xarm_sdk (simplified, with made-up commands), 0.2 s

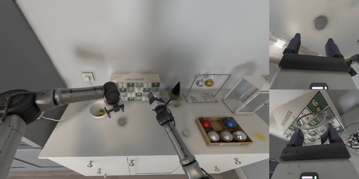R 745 25 1009, 89 46 0, 38 -74 -55, 71. L 557 235 1003, 0 0 -100, 73 -69 0, 76. Base. Camera 240 23 1525, 70 20 -68, 28 -96 0
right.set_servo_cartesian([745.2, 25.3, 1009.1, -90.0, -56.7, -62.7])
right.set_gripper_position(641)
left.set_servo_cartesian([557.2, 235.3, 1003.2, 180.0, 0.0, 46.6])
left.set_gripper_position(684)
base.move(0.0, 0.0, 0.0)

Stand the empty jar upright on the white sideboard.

right.set_servo_cartesian([721.7, 31.0, 998.1, -89.8, -63.8, -62.9])
right.set_gripper_position(554)
left.set_servo_cartesian([557.0, 235.3, 1003.0, 180.0, 0.0, 46.5])
base.move(-0.1, 0.0, 0.0)
